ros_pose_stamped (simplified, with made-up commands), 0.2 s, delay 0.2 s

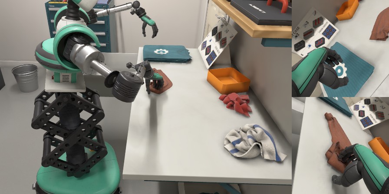R 438 -78 819, 7 7 -100, 76 64 10, 51, tips 15 13 124, 21 80 125, 4 79 125, -13 81 122, -28 83 109. L 563 404 974, 0 0 -100, -79 61 0, 45, tips 15 -16 124, 21 -77 125, 4 -77 125, -12 -77 121, -28 -80 109. Base. Camera 30 -1280 1520, 25 82 -51, 96 -28 2
right_pose: {position: {x: 0.4383, y: -0.0784, z: 0.8194}, orientation: {x: 0.423, y: 0.905, z: 0.045, w: 0.017}}
right_gripper: {position: 0.0514}
right_thumb: {thumb_x: 0.0149, thumb_y: 0.0130, thumb_z: 0.1242}
right_index: {index_x: 0.0208, index_y: 0.0795, index_z: 0.1248}
right_middle: {middle_x: 0.0040, middle_y: 0.0793, middle_z: 0.1247}
right_ring: {ring_x: -0.0127, ring_y: 0.0805, ring_z: 0.1215}
right_little: {little_x: -0.0276, little_y: 0.0830, little_z: 0.1094}
left_pose: {position: {x: 0.5630, y: 0.4039, z: 0.9743}, orientation: {x: -0.441, y: 0.898, z: 0.001, w: 0.002}}
left_gripper: {position: 0.0455}
left_thumb: {thumb_x: 0.0151, thumb_y: -0.0165, thumb_z: 0.1244}
left_index: {index_x: 0.0208, index_y: -0.0767, index_z: 0.1251}
left_middle: {middle_x: 0.0040, middle_y: -0.0772, middle_z: 0.1253}
left_ring: {ring_x: -0.0123, ring_y: -0.0773, ring_z: 0.1212}
left_little: {little_x: -0.0276, little_y: -0.0796, little_z: 0.1093}
base: {forward: 0.0000, left: 0.0000, turn_left: 0.000}

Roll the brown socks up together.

right_pose: {position: {x: 0.4383, y: -0.0784, z: 0.8149}, orientation: {x: 0.424, y: 0.905, z: 0.040, w: 0.013}}
right_gripper: {position: 0.0422}
right_thumb: {thumb_x: 0.0149, thumb_y: 0.0181, thumb_z: 0.1242}
right_index: {index_x: 0.0207, index_y: 0.0745, index_z: 0.1253}
right_middle: {middle_x: 0.0040, middle_y: 0.0755, middle_z: 0.1258}
right_ring: {ring_x: -0.0127, ring_y: 0.0756, ring_z: 0.1215}
right_little: {little_x: -0.0276, little_y: 0.0790, little_z: 0.1094}
left_pose: {position: {x: 0.5641, y: 0.4039, z: 0.9734}, orientation: {x: -0.441, y: 0.898, z: 0.001, w: 0.001}}
left_gripper: {position: 0.0458}
left_thumb: {thumb_x: 0.0149, thumb_y: -0.0166, thumb_z: 0.1247}
left_index: {index_x: 0.0210, index_y: -0.0776, index_z: 0.1251}
left_middle: {middle_x: 0.0039, middle_y: -0.0779, middle_z: 0.1245}
left_ring: {ring_x: -0.0123, ring_y: -0.0774, ring_z: 0.1212}
left_little: {little_x: -0.0270, little_y: -0.0798, little_z: 0.1092}
